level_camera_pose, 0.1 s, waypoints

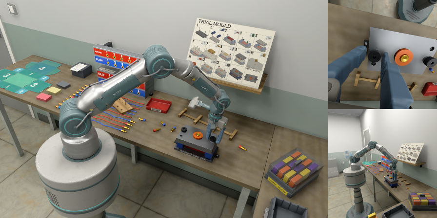R 260 939 1019, -7 100 5, -83 -8 55, 41. Camera 1059, 1 60 80, 100 -2 0
R565735505493600505417492555041

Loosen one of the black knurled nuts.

R566735506496600508455491589041
